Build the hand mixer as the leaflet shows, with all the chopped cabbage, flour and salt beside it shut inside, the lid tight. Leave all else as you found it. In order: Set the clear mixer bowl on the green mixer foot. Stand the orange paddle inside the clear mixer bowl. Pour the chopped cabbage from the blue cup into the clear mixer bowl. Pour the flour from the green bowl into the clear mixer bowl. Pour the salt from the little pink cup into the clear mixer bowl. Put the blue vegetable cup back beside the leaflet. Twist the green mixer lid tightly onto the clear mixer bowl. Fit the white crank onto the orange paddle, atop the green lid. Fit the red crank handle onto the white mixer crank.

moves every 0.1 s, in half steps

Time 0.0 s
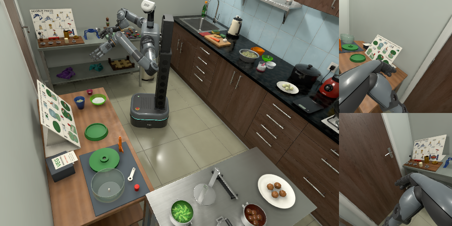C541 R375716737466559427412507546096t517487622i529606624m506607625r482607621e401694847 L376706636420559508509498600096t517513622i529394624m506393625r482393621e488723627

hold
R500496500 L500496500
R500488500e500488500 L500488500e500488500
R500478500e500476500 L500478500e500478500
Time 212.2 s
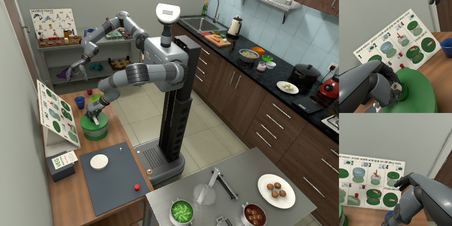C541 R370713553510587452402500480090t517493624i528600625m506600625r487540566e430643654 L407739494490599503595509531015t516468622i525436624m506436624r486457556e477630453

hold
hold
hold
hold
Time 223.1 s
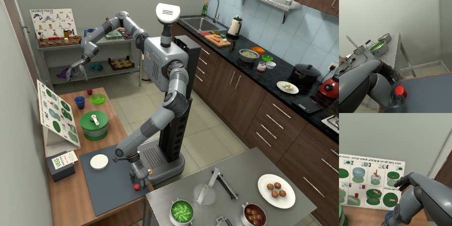C541 R370713553510587452402500480090t517493624i528600625m506600625r487540566e430643654 L487763397495598482422507562038t517480624i526426625m506426625r487460567e520648429

L499528498
L501522497
L500520500
L500512500
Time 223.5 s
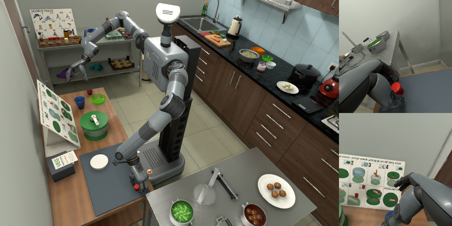C541 R370713553510587452402500480090t517493624i528600625m506600625r487540566e430643654 L487769397495598482422507562038t517480624i526426625m506426625r487460567e518652430

L500504500
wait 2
Lt500494500i499506500m500505500
hold
Li499506500m500505500
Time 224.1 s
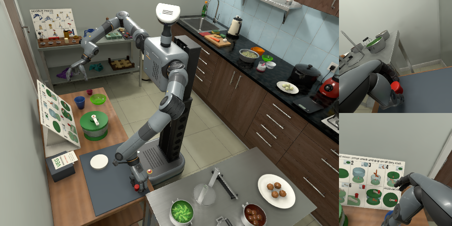C541 R370713553510587452402500480090t517493624i528600625m506600625r487540566e430643654 L487769397495598482422507562030t517476624i526430625m506430625r487460567e518652430

Lt500495500i499506500m500505500
Lt500495500i499506500m500505500
L500500500i499507500m500505500
Lt500495500i499507500m500505500
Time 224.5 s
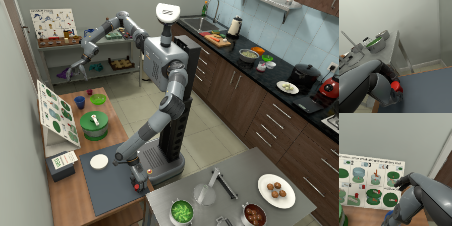C541 R370713553510587452402500480090t517493624i528600625m506600625r487540566e430643654 L487769397495598482422507562019t517472624i525436625m506435625r487460567e518652430

Lt500500499i500501499m500505500
Lm500505500
Lt502479493i499513495m500508496r500500499
Lt505460483i498522492m500515491r500500497
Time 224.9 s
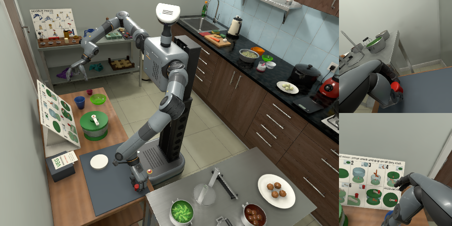C541 R370713553510587452402500480090t517493624i528600625m506600625r487540566e430643654 L487769397495598482422507562016t517472623i525439624m506439625r487460567e518652430

Lt505460482i498522492m500516491
Lr500500497
Li498522491r500500497
Lt506463483r500500497
